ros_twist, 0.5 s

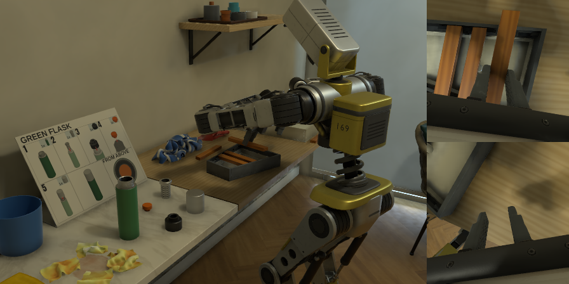R 422 -152 891, 19 27 -94, 82 -57 0, 33. L 416 31 883, 41 7 -91, 16 -99 0, 25. Base. Camera -852 1203 1491, 74 -58 -34, -62 -79 0

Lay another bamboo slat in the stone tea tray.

right_twist: {linear: {x: 0.017, y: -0.229, z: -0.002}, angular: {x: -0.05, y: 0.02, z: 0.72}}
right_gripper: {position: 0.033}
left_twist: {linear: {x: 0.005, y: -0.073, z: -0.045}, angular: {x: 0.00, y: 0.00, z: -0.04}}
left_gripper: {position: 0.000}
cmd_vel: {linear: {x: 0.000, y: 0.000}, angular: {z: 0.000}}
